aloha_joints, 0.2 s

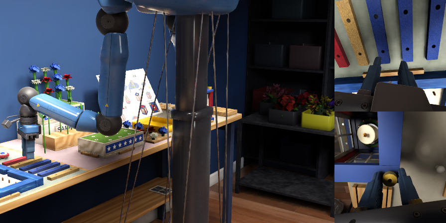R joints 63 54 50 0 -104 16, 362 -780 1039, 0 0 -100, 98 18 0, 31. L joints 26 -3 115 0 -109 -135, 387 365 906, 5 3 -100, -94 33 -4, 33. Torso joints 743. Base. Camera -988 1434 1425, 55 -81 -21, -82 -57 0
[0.452, -0.045, 2.005, -0.002, -1.902, -2.362, 0.35, 1.107, 0.939, 0.875, -0.002, -1.818, 0.282, 0.33, 0.743, 0.000, 0.000, 0.000]

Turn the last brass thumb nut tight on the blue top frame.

[0.452, -0.045, 2.005, -0.002, -1.902, -2.362, 0.35, 1.109, 0.937, 0.878, 0.005, -1.821, -0.216, 0.32, 0.743, 0.000, 0.000, 0.000]
